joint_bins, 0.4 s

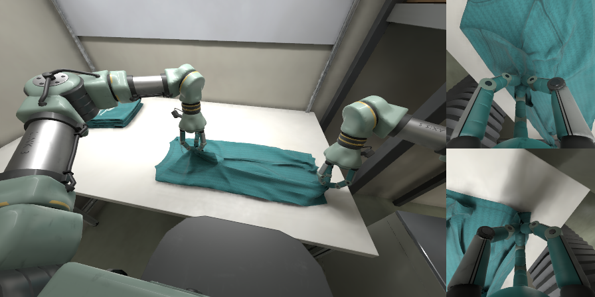R joints 95 50 -95 101 -117 119 21, 445 -279 66, -24 0 -97, -96 17 24, 1, tips 0 -9 143, 8 4 143, -7 3 142. L joints 103 37 -101 95 -109 111 26, 490 198 102, -15 0 -99, 99 8 -15, 2, tips 0 10 143, 7 -4 142, -8 -4 143. Torso joints 262. Base. Camera 106 15 501, 70 14 -70, 19 -98 0

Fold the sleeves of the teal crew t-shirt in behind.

124 116 122 101 130 129 112 44 128 128 128 128 128 128 128 128 128 117 111 117 86 138 136 96 41 128 128 128 128 128 128 128 128 128 128 128 128 128
